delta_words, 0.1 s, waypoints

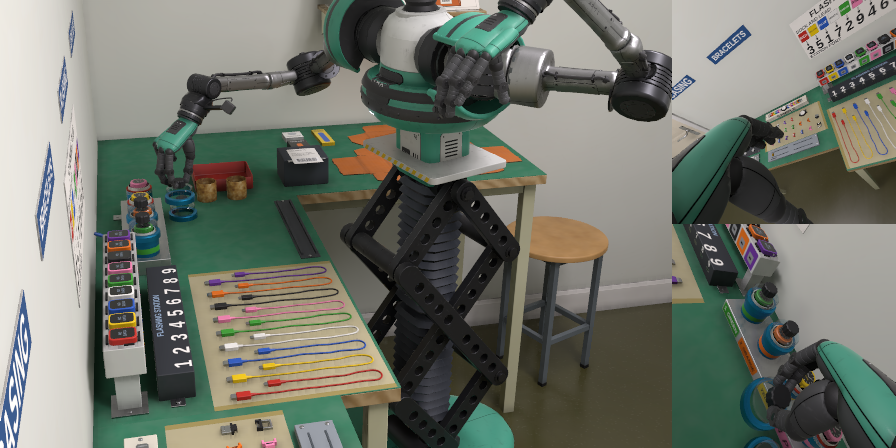R -355 709 1901, 0 100 1, -65 1 -76, 23, tips 16 27 124, 24 64 125, 6 64 125, -10 41 57, -22 41 51. L 206 355 1293, 0 100 0, 88 0 48, 96, tips 15 12 123, 21 -106 124, 4 -106 125, -13 -107 122, -28 -104 102. Base. Camera 1634, 0 39 92, 100 0 0

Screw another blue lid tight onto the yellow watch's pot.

R left 17 up 23 near 3 ccw 14 close 15t502516496i499492498m500492497r500501499l500500500 L right 0 B500500500
